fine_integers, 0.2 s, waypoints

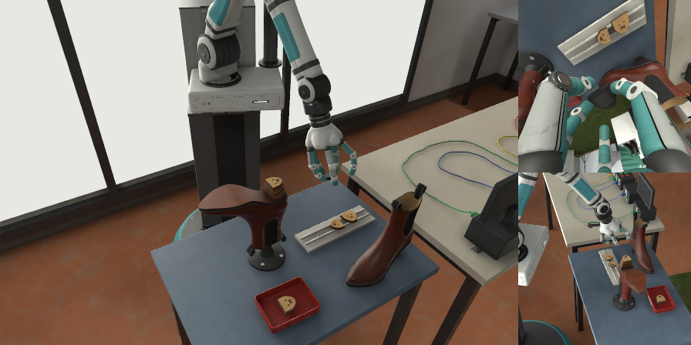R 476 314 254, 29 22 -93, 77 53 36, 87, tips 0 -34 147, 25 -6 151, 34 48 147, -36 50 147, -25 -5 151. Base. Camera 1348 49 951, -79 5 -62, 7 100 0
47599,31445,25387,13627,26081,4933,8738,0,-3426,14686,2471,-633,15054,3447,4806,14682,-3635,4981,14662,-2479,-540,15052,0,0,0

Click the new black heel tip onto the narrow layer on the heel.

48567,29243,27827,9743,27457,4057,8723,0,-3408,14681,1041,-510,14517,3437,4774,14674,-3606,4912,14697,-1000,-443,14501,2,-1,-1
